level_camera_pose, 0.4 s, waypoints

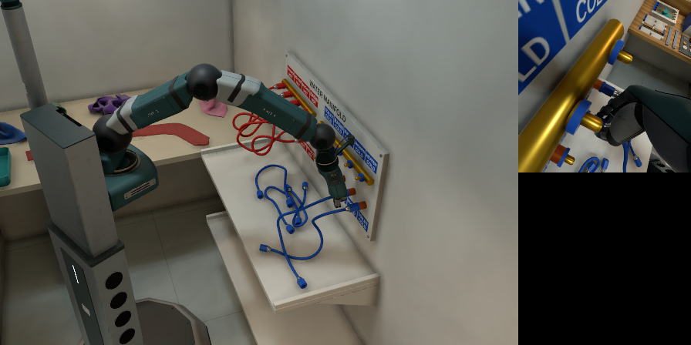R 238 1038 1299, 12 81 57, 23 54 -81, 15, tips 13 35 123, 23 66 128, 3 65 128. Base. Camera 2046, 0 59 81, 100 0 0
R560759575512581557523554419015t500500500i500500500m500500500 B500500500

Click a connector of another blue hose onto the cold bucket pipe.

R561759575512581557524554419000t506523491i499483495m501491497
